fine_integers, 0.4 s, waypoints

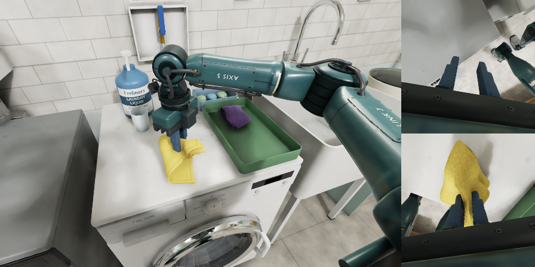R 474 -105 941, -1 -1 -100, 60 -80 0, 14. L 396 324 994, 11 -13 -99, -75 -66 0, 32. Base. Head -20 39. Camera 110 -29 1277, 73 -27 -63, -34 -94 0
47450,-10524,94101,29753,9989,-169,1370,39558,32386,99360,27888,-12699,2396,3225,0,0,0,-3517,6816

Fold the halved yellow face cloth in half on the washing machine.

48272,-9394,93313,29758,10008,-117,748,39581,32414,99364,27883,-12697,2398,3225,-4,17,1,-3507,6816
